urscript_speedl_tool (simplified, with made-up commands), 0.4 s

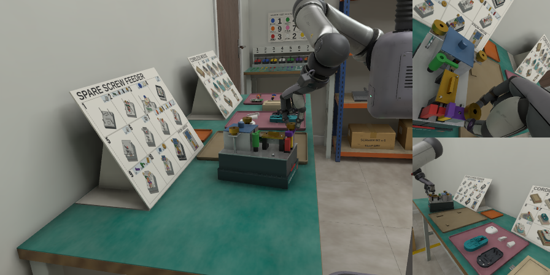R 199 234 812, 0 100 0, -55 0 83, 9, tips 11 24 104, 13 55 105, 6 38 52, -8 36 47. Base. Camera 369, -2 30 95, 100 6 0

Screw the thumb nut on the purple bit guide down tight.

speedl(in_tool([0.001, 0.001, -0.012, -0.01, 0.00, -0.03]), a=5)
rq_move(229)
set_thumb([-0.010, -0.043, 0.012])
set_index([-0.008, 0.041, 0.013])
set_middle([0.000, 0.000, 0.000])
set_ring([0.000, 0.000, 0.000])
set_base([0.000, 0.000, 0.000])
